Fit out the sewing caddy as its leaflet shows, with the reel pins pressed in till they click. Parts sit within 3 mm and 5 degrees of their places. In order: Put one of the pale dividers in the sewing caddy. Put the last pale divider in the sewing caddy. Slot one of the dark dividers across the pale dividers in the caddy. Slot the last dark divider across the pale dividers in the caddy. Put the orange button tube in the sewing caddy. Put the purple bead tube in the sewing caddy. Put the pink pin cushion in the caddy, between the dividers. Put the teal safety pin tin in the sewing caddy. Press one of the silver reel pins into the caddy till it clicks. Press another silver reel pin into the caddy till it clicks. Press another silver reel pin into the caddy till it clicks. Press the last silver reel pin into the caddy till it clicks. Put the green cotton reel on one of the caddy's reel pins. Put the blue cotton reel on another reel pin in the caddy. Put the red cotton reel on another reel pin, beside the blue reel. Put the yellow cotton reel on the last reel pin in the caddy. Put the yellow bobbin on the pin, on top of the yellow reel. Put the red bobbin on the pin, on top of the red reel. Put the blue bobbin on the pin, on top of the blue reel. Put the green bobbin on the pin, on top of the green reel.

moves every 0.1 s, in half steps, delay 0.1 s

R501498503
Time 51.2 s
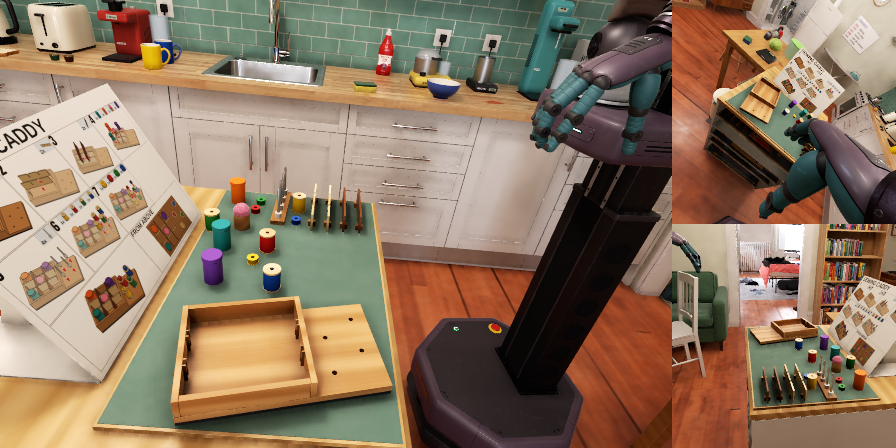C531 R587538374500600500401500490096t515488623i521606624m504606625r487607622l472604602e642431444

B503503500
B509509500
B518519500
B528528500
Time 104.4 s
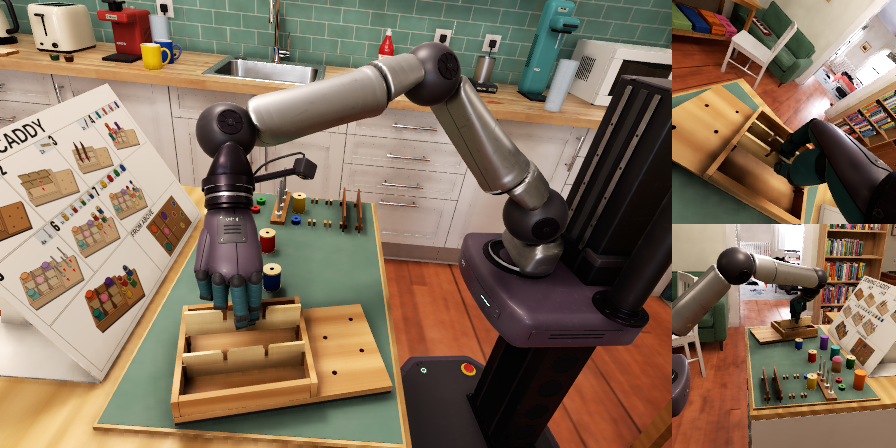C531 R479595344499600493526494404000t515540625i523554625m508554626r490543556l478541552e541530421

hold
R501504503m500489495
R502506501500500500500
R500510500501500498500
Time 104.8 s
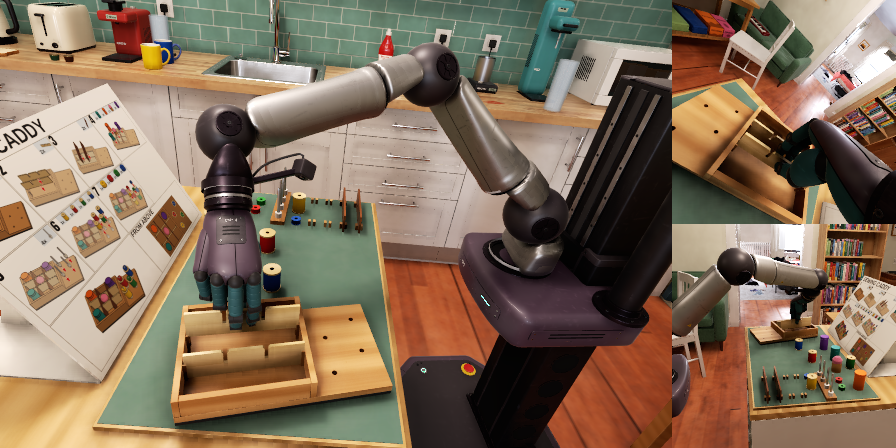C531 R479596344500600493524493403000t515540624i524554625m504554626r490543556l478542551e541530421

R499512502
R499514502
R501514503
R504514502
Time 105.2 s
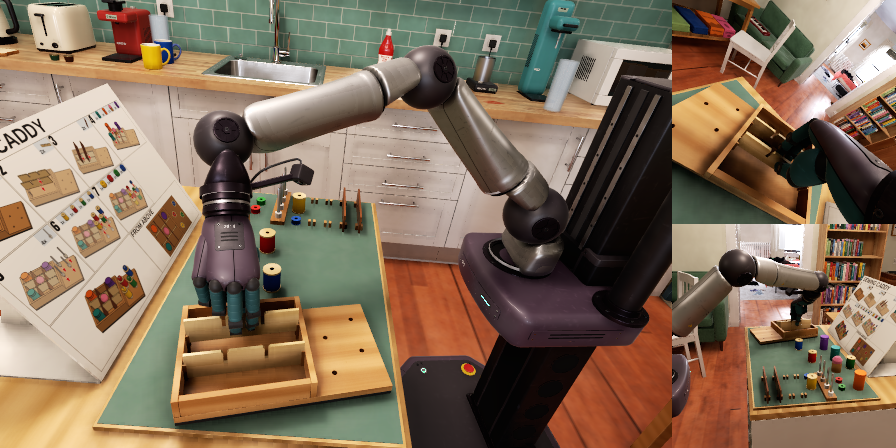C531 R478598344501600493524493403000t515541624i524554625m505554626r490543556l478542551e540531421

R502514501
R502512501
R502508501
hold
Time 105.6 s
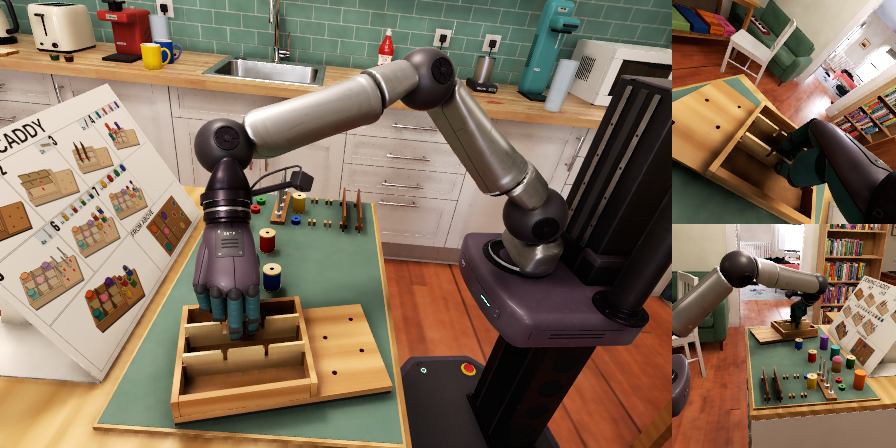C531 R478601344501600493524493403000t515540624i524554625m505554626r490543556l478542551e540532421

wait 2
Rt501518493i499493497m500491495
Rt500507498i499497499m500496498
Rt500499500i500501500m500501500
Rt500497500i500503500m500503500
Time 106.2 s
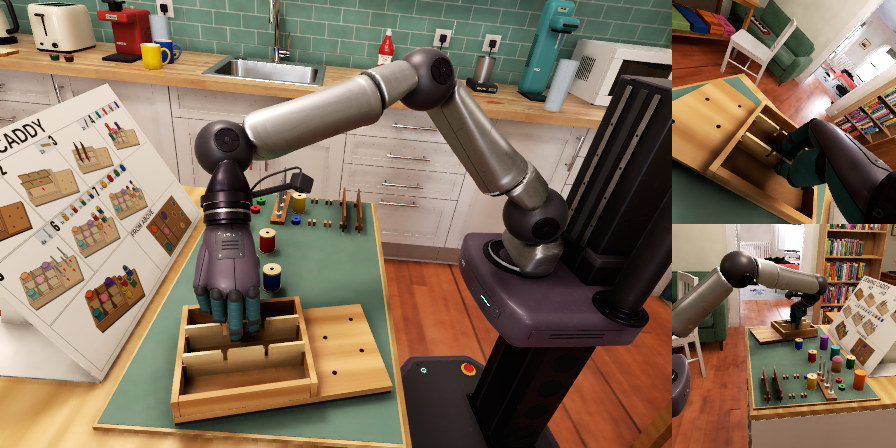C531 R478601344501600493524493403000t515540624i524554625m505554626r490543556l478542551e539532421

R501500503t500496500i500505500m500505500
Rt500493499i500508500m500508499r500500503l500499501
Ri500505500m501506499r500498506l501497503
Rt500496500r500496505l501498506
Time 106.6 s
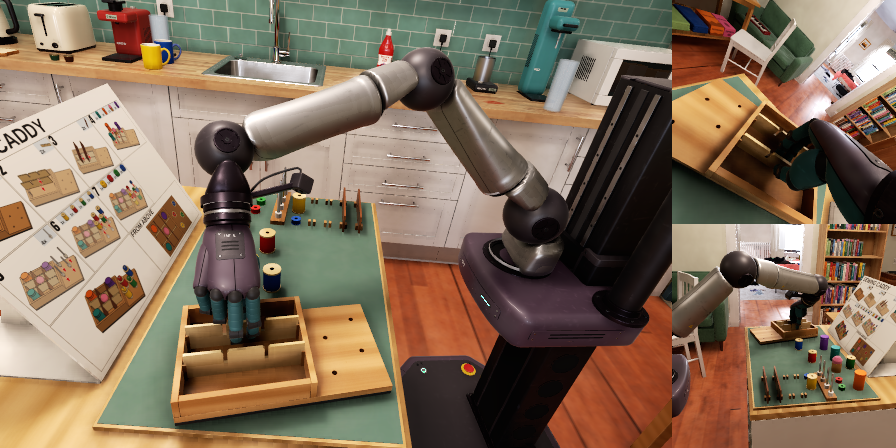C531 R478601344501600493524493403009t514535625i524559625m505559626r490543556l478542551e539532421

R502496501r500498505l501499504
R504482502t501500500m501500500r500501503
R504464502r500501503l500500502
R503440504500508500500r500500502
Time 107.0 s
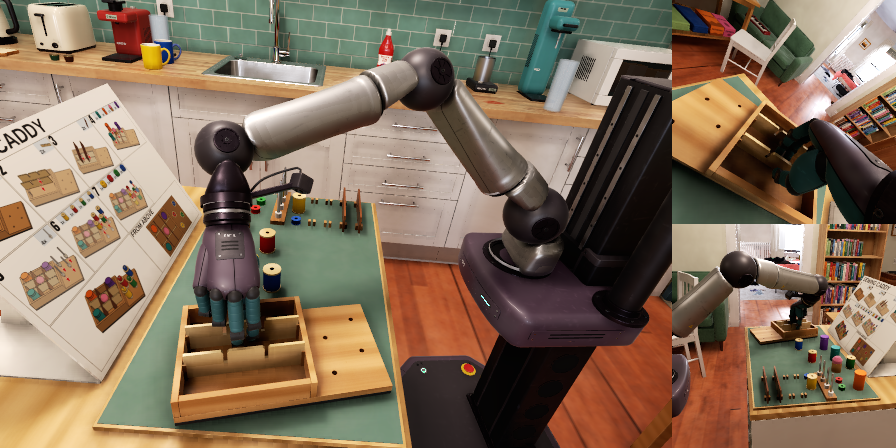C531 R478601344501600493524493403016t515531624i524562625m506562625r490541563l478540556e539532421

R504424509500518500500
R512422529500530500500r500499501l501500502
R521432554501540498500r500499501
R529452577501546498500
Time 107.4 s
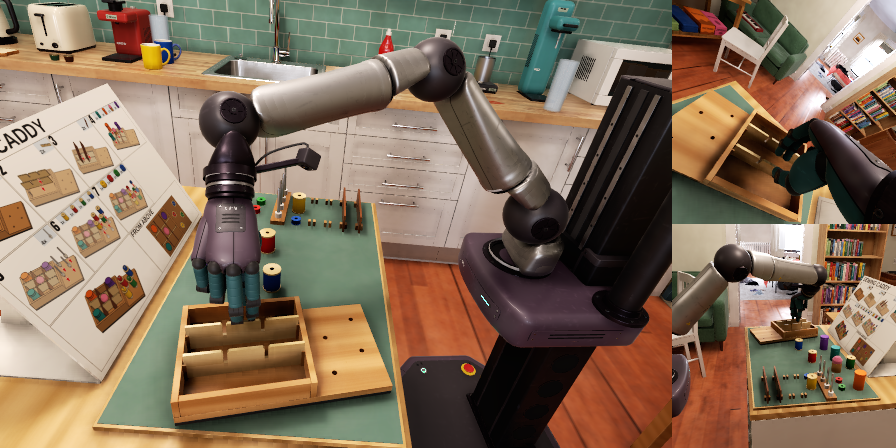C531 R479591345501600493516493402015t515532624i524562625m506562625r490541565l478540558e544526422

R533472590501548498500l500499501
R537490597501548498500
R538500599501548498500
R538506599503548499500
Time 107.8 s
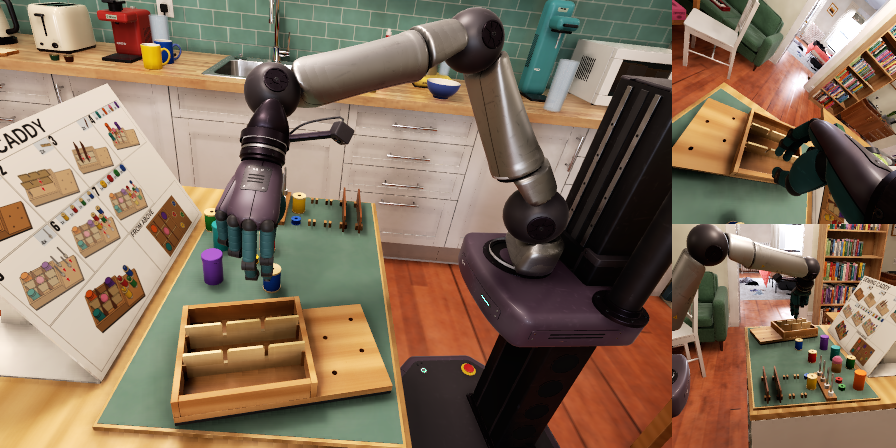C531 R484585359500600494490494401015t515532624i524562625m506562625r490540566l479539560e560515428

R536510598503548499500
R537514597503548499500
R537514597501548498500
R537514597501548498500
